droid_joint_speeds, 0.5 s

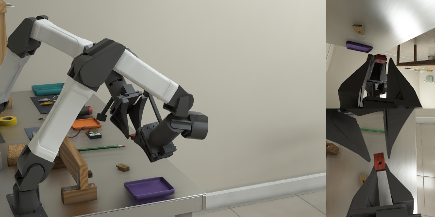R joints -1 33 93 67 42 70, 413 -151 81, -13 75 -65, 98 21 4, 19. L joints 46 33 78 27 69 -25, 406 -121 86, 18 -69 -70, 98 21 4, 36. Camera -150 -1511 593, 41 87 -28, 91 -43 0

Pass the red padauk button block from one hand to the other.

[0.14, 0.02, -0.06, 0.11, 0.16, -0.24, 0.88, -0.10, -0.29, 0.28, 0.04, -0.07, -0.09, 0.46]
